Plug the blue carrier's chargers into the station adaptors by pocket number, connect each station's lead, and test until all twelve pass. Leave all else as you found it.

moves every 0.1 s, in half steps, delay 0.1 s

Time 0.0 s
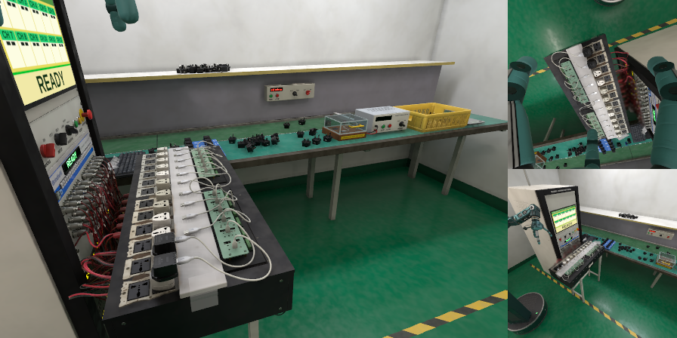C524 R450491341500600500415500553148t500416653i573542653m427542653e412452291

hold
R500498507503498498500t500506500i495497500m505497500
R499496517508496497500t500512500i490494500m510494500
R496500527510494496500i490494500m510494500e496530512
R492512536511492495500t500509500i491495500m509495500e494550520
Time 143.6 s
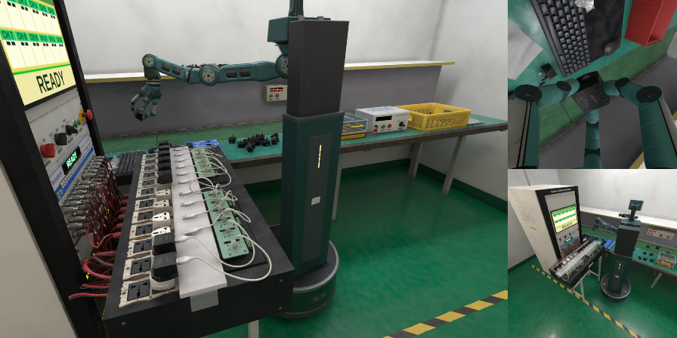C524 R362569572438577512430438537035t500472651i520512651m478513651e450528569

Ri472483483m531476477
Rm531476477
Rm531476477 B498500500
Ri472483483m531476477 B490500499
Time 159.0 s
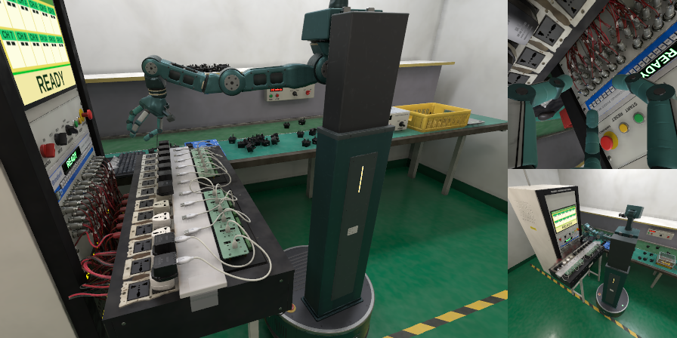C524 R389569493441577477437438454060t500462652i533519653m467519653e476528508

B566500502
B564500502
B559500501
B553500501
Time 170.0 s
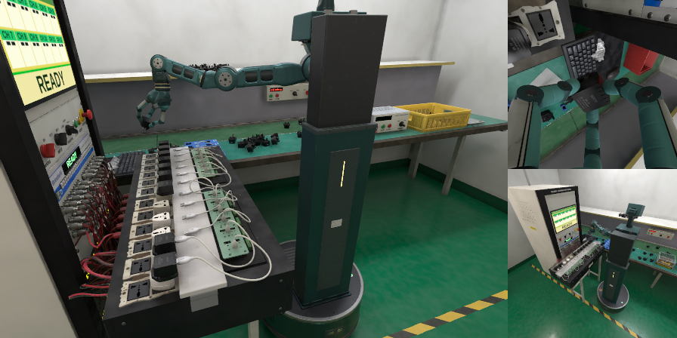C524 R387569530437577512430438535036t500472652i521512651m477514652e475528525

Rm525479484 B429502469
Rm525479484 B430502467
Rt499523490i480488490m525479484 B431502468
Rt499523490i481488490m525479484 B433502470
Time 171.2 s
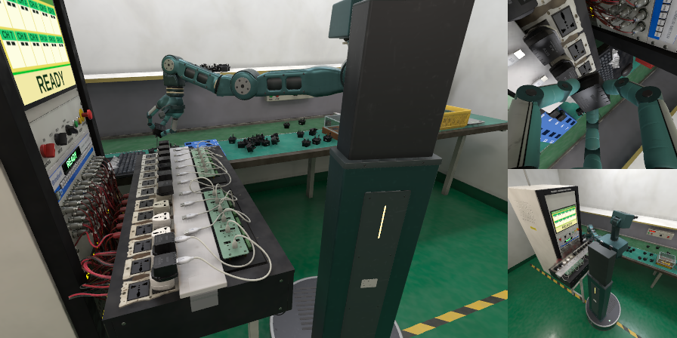C524 R408569501441577525439438549036t500472652i521512651m477514652e493528478

Rt499523489m525478484
Rt499523489m525478483
R500500504t499523489m525478483
Rt499523489m525478483
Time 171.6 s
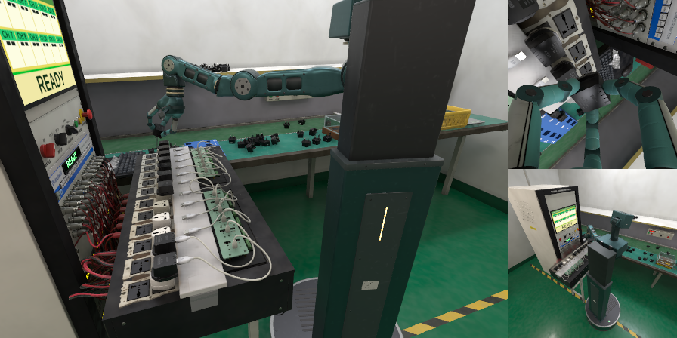C524 R408569501441577524439438549036t500473652i521512651m477514652e493528478

Rt499523489m525478483
Rt499523489i482489490m525478483
Rt499523489m525478483
Rt499524489m525478483
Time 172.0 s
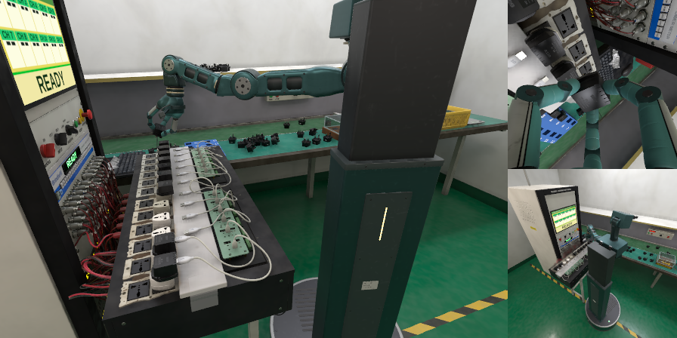C524 R408569501441577525439438549036t500473652i521512651m477514652e493528478

Rt499524489m525478483
Rt499524489m525477483
R499500491502496499500t499524489i482489491m525477483 B500500500
R495502477504486500500t499524489m525477483
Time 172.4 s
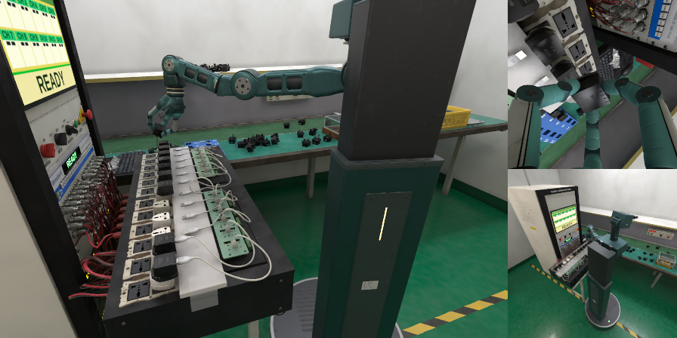C524 R408569501441577524438438548036t500473652i521512652m477514652e493528478

R489502453509468499500t499524489m525477483
R482506419514448500500t499524489m525477483
R481506391519430500500t499525488i480488490m527476482
R486508374521420496500t499525488m527476482
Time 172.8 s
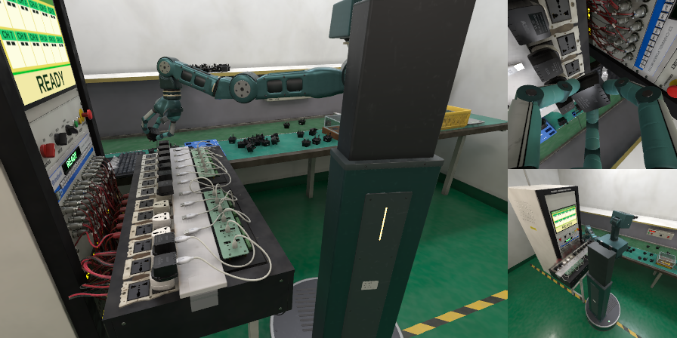C524 R405571485435576509426435518036t500473652i521512652m477514652e492531471

R493506367523414495500t499528486i477486487m530475478
R503506363525412494500t499530484i474485484m533473475
R514504365523410492500t499532482i472484482m534473473
R525500365524408489500t499532483m534473474
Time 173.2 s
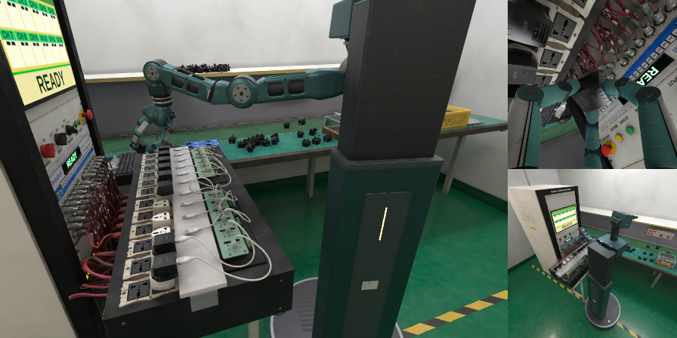C524 R405572455442579482431440459035t500473652i520512651m477513652e491531457

R538498369526408488500t499531483i473484483m534473473
R551498375526406486500t499530484m534473473
R559500384527404483500t499530484m534473473
R568502395529404479500t499530484m534472473
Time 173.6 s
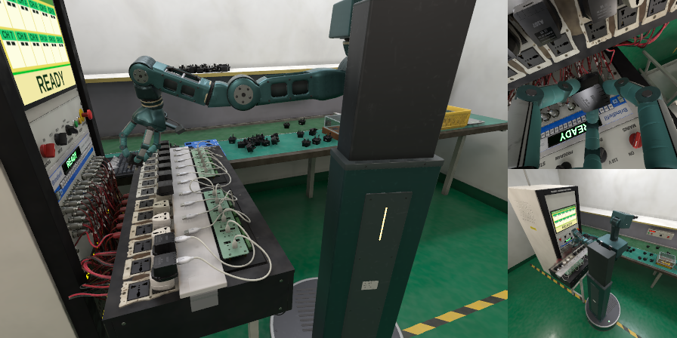C524 R415572428470589467472458413035t500473652i520512651m477513652e491529442

R578506407532404475500t499530484m534472473
R584508420534406471500t499530484m534472473
R587514435535410473500t499530484i474484484m534472473
R583518447534414478500t499530484m534472473
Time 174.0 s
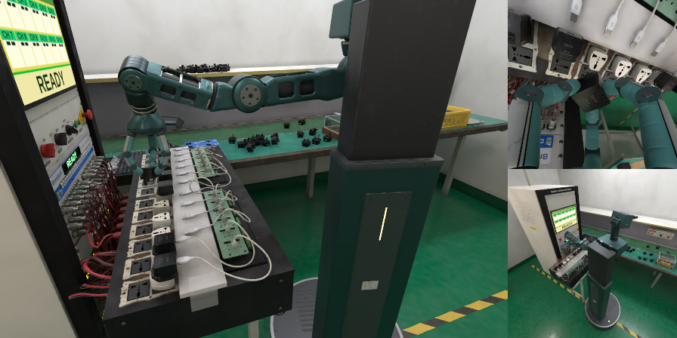C524 R433574411507598482531481407035t500473652i520512651m477513652e495530427

R570522460529426489500t499530484m534472473
R548518474517446508500t499530484m534472473
R534514483506460520500t499530484m534472473
R523510488499472524500t499531484m534472473
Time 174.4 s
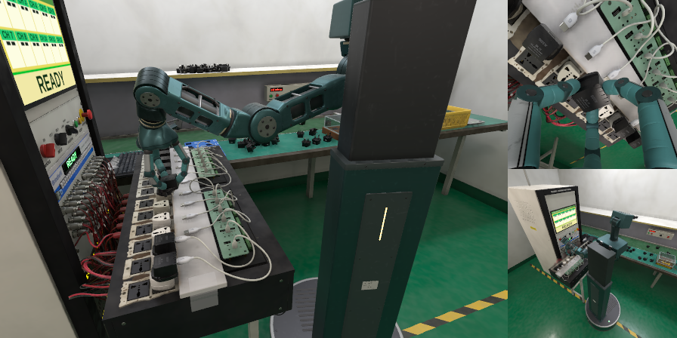C524 R445578405507600501568496427035t500473652i520512651m477513652e504551419

R512506492494482528500t499531484m534472473
R505504497494490520500t499530484i474485484m534472473
Rt499530484m533472474
Rt499530484m533472474
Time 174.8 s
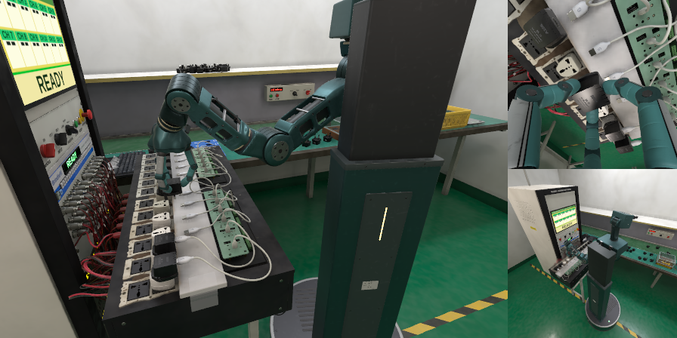C524 R446579404493600498574504433035t500473652i520512651m477513652e510561419

Rt499531483m534472473
Rt499531484m534472473
R495502503t499530484m534472474
R488506508t499530484m533472474
